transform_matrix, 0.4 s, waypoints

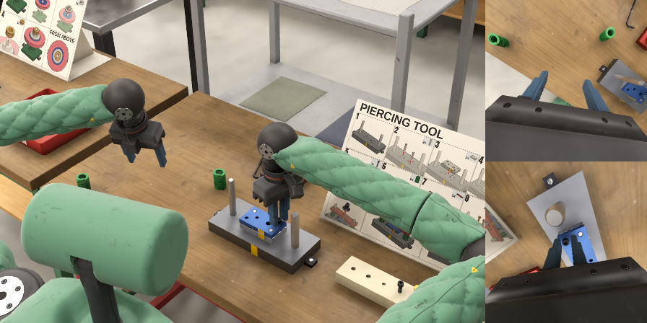R 675 74 76, 0 0 -100, -94 34 0, 20. L 603 383 182, 29 8 -95, 26 -97 0, 68. Camera -406 -551 1149, 67 45 -59, 52 -85 -4
right matrix: -0.337 -0.942 -0.003 0.675 -0.942 0.337 -0.001 0.074 0.002 0.002 -1.000 0.076; gripper: 0.020
left matrix: 0.922 0.259 0.289 0.603 0.246 -0.966 0.081 0.383 0.300 -0.003 -0.954 0.182; gripper: 0.068

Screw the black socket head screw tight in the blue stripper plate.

right matrix: -0.545 -0.839 0.002 0.676 -0.839 0.545 0.002 0.074 -0.002 0.000 -1.000 0.076; gripper: 0.001
